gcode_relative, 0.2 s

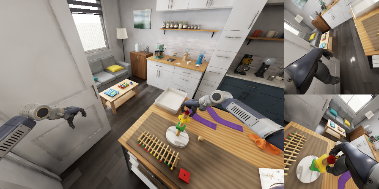R 568 -313 1201, -1 0 -100, 80 61 -1, 37, tips 15 21 125, 23 73 126, 6 73 125, -10 41 65, -22 40 58. L 496 400 1212, 2 3 -100, -98 20 -1, 74, tips 15 -2 124, 24 -91 125, 7 -91 126, -10 -40 66, -21 -39 60. Base. Head 0 37. Camera 120 0 1706, 79 0 -61, 0 -100 0

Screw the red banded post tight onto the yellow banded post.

T1 G91 G1 X0.4 Y-1.0 Z0.7 A0.0 B0.0 C19.9 S37.4
T1 M100 (ring) 0.0 -1.0 0.6
T2 G91 G1 X-0.1 Y-0.3 Z0.2 A0.0 B0.0 C0.0 S73.9
